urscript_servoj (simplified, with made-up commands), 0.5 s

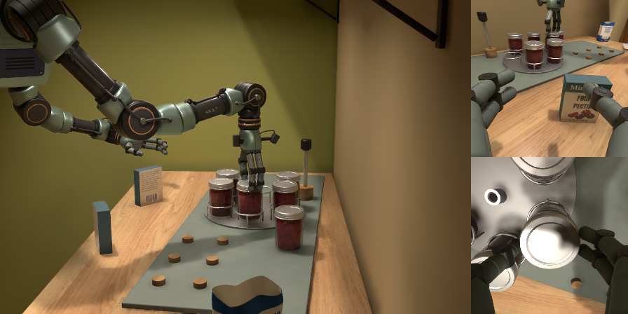R joints 34 6 68 4 -102 100, 592 -285 135, 0 -1 -100, -22 -98 1, 64, tips 0 -41 145, 12 41 146, -12 40 146. L joints 15 19 56 -78 87 163, 511 177 143, 19 -97 -12, -98 -20 0, 79, tips 0 49 146, 12 -47 146, -12 -47 147. Torso joints 932. Base. Camera -283 -1656 587, 50 83 -23, 85 -52 -1
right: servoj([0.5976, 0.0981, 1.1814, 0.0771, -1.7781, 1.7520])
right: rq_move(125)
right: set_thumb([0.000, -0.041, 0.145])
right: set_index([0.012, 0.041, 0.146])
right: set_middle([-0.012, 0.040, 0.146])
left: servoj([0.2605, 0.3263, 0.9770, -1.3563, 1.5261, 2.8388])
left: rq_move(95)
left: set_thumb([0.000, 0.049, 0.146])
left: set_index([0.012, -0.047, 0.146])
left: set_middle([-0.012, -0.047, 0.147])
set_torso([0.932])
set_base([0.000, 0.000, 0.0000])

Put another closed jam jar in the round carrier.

right: servoj([0.5985, 0.0945, 1.1298, 0.0732, -1.7307, 1.7495])
right: rq_move(155)
right: set_thumb([0.000, -0.017, 0.140])
right: set_index([0.012, 0.022, 0.144])
right: set_middle([-0.012, 0.022, 0.143])
left: servoj([0.2630, 0.3255, 0.9732, -1.3576, 1.5267, 2.8381])
left: set_index([0.012, -0.048, 0.146])
left: set_middle([-0.012, -0.048, 0.146])
set_base([0.000, 0.000, -0.0001])
